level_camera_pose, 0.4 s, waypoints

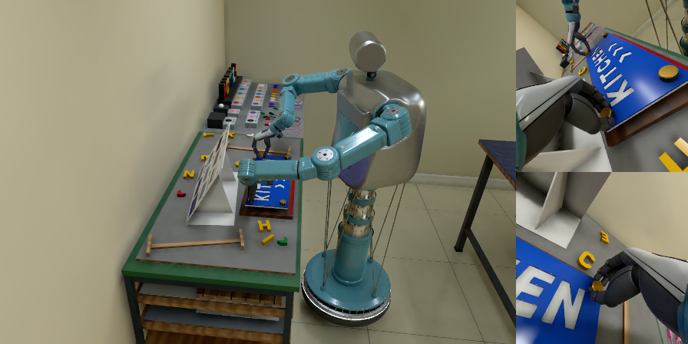R 35 919 1761, -3 100 0, -94 -3 33, 19, tips 13 28 124, 24 62 125, 6 62 125. L -6 920 1371, 0 100 4, -1 4 -100, 20, tips 17 -30 124, 24 -64 125, 6 -65 125. Base. Camera 1820, 1 50 86, 100 -2 0
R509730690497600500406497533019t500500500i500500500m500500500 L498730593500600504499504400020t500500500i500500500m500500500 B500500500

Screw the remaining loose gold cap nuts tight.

R509730690497600502420497560004t505517496i499492497m500493497 L499730593501600504493504400005t500486496i499506499m500505498
